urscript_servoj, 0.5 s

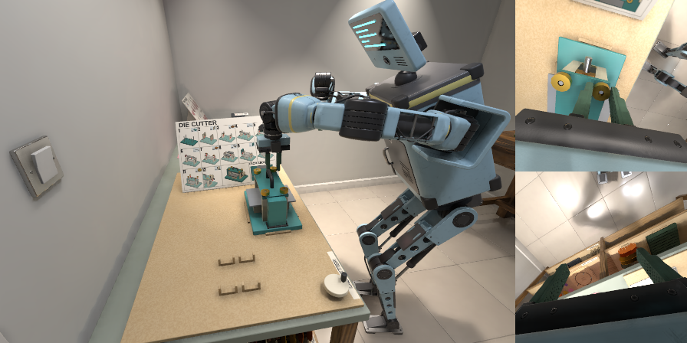R joints 107 46 -58 127 -79 114 -99, 383 -202 1041, 0 0 -100, 0 100 0, 110. L joints 131 30 -105 80 104 -85 155, 587 186 981, 0 0 -100, -95 -30 0, 27. Torso joints 409. Base. Camera 539 996 1359, 12 -89 -43, -99 -12 -3
servoj([1.8762, 0.8007, -1.0123, 2.2118, -1.3817, 1.9896, -1.7200]) # right
rq_move(0) # right
servoj([2.2823, 0.5187, -1.8311, 1.3899, 1.8078, -1.4839, 2.7114]) # left
rq_move(192) # left
set_torso([0.409])
set_base([0.000, 0.000, 0.0000])

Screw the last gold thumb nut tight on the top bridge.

servoj([1.8722, 0.8028, -1.0141, 2.2137, -1.3844, 1.9871, -1.7213]) # right
servoj([2.2233, 0.5255, -1.7415, 1.3884, 1.7473, -1.5395, 1.5586]) # left
rq_move(223) # left
set_torso([0.411])
set_base([0.000, 0.000, -0.0001])
